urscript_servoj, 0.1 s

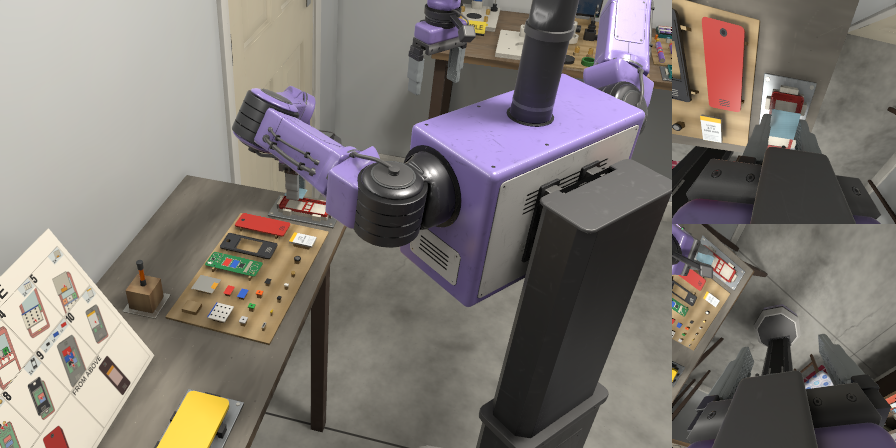R joints 144 42 60 116 97 102 -150, 400 -138 357, 0 0 -100, 0 -100 0, 94. L joints 94 11 58 63 88 76 -116, 590 75 63, 0 0 -100, 63 -77 0, 37. Torso joints 835. Base. Camera -523 771 962, 64 -47 -61, -57 -82 3
servoj([2.5121, 0.7318, 1.0540, 2.0176, 1.6929, 1.7740, -2.6236]) # right
rq_move(0) # right
servoj([1.6475, 0.1914, 1.0040, 1.1013, 1.5419, 1.3286, -2.0186]) # left
rq_move(154) # left
set_torso([0.835])
set_base([0.000, 0.000, 0.0000])

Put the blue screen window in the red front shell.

servoj([2.5116, 0.7308, 1.0543, 2.0165, 1.6931, 1.7741, -2.6237]) # right
servoj([1.6137, 0.1784, 1.0011, 1.0668, 1.5397, 1.3094, -2.0245]) # left
rq_move(162) # left
set_base([0.000, 0.000, 0.0001])
